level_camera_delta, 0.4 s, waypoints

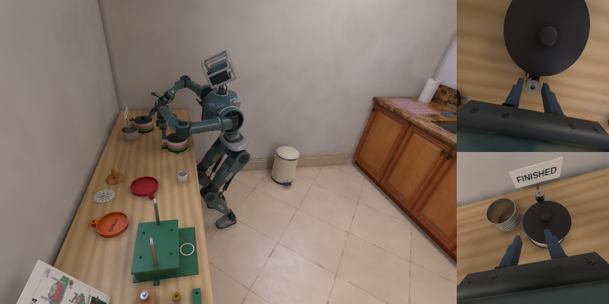R -543 820 1731, -69 71 -12, -18 0 98, 46. L -393 866 1493, 0 100 1, 20 1 -98, 37. Base. Camera 1769, 4 55 84, 100 -7 0

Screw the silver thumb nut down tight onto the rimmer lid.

L500498500500500500511
